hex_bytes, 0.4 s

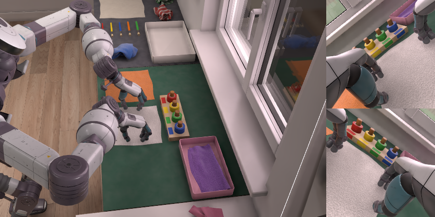R -73 1258 1125, 2 100 0, 97 -2 23, 42, tips 21 27 153, 30 89 155, 6 89 154. L -98 1257 1325, 2 100 0, -100 2 -1, 42, tips 21 -27 154, 30 -89 154, 6 -89 154. Base. Camera 1287, 3 69 72, 100 -4 0

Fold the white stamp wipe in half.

80D7FC853800800800A518008008008008008008008008007F3802855800800800A5E800800800800800800800800800800800800
